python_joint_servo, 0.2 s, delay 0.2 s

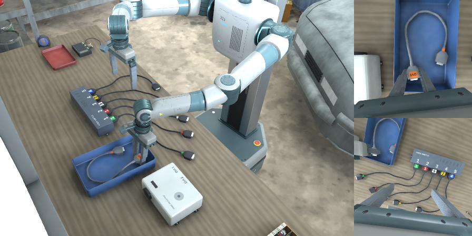R joints 98 17 -78 68 -88 106 -128, 716 -100 1035, 0 0 -100, 0 -100 0, 128. L joints 86 12 -87 40 82 -81 -152, 849 159 833, 14 -2 -99, -1 -100 2, 39. Torso joints 620. Camera 1335 886 1921, -50 -51 -70, -74 68 2
right.servo_j([1.715, 0.294, -1.362, 1.180, -1.540, 1.853, -2.238])
right.gripper.move(0.128)
left.servo_j([1.497, 0.203, -1.516, 0.698, 1.439, -1.406, -2.648])
left.gripper.move(0.039)
torso.move(0.620)

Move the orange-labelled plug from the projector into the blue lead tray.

left.servo_j([1.478, 0.201, -1.515, 0.694, 1.429, -1.388, -2.650])
left.gripper.move(0.000)
